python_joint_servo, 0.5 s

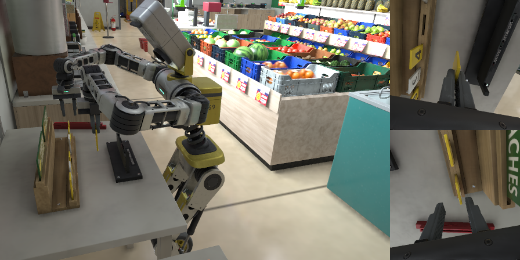R joints 109 41 -104 91 -76 89 -42, 481 -199 143, 0 0 -100, 100 1 0, 35. L joints 99 31 -80 108 -78 101 -11, 387 88 177, 1 0 -100, -100 -1 -1, 4. Torso joints 389. Base. Camera 434 1221 677, -33 -85 -41, -94 34 5
right.servo_j([1.897, 0.715, -1.808, 1.596, -1.325, 1.551, -0.734])
right.gripper.move(0.035)
left.servo_j([1.728, 0.547, -1.404, 1.887, -1.369, 1.761, -0.193])
left.gripper.move(0.004)
torso.move(0.389)
base.move(0.000, 0.000, 0.000)

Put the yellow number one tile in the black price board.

right.servo_j([1.800, 0.694, -1.836, 1.585, -1.398, 1.451, -0.725])
left.servo_j([1.744, 0.716, -1.330, 2.255, -1.239, 1.759, 0.023])
left.gripper.move(0.000)
